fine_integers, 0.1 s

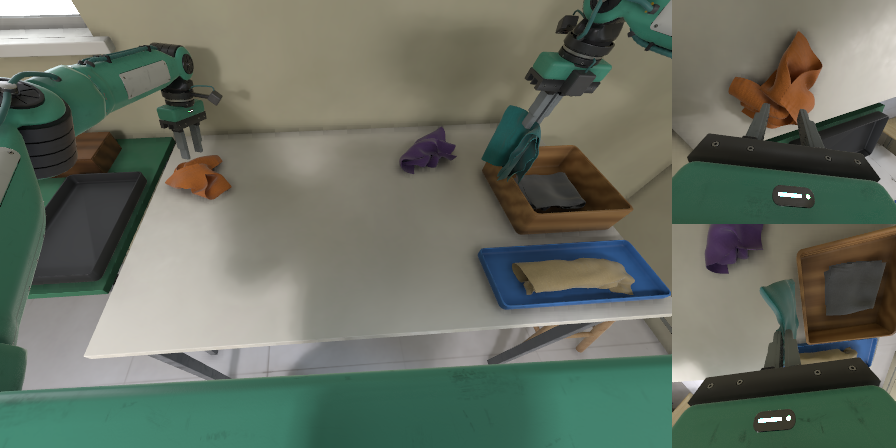R 624 -432 238, 0 8 -100, 1 -100 -8, 4. L 758 352 88, -28 9 -96, -91 31 29, 41. Head -3 53. Camera 130 -5 572, 60 -3 -80, -5 -100 0
62387,-43242,23827,-30595,-114,0,366,75776,35205,8802,17205,-23951,-3560,4134,-495,9227

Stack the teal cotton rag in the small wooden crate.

62385,-47641,23455,-30450,-121,5,0,75773,35200,8807,17195,-23953,-3544,4134,-488,9227
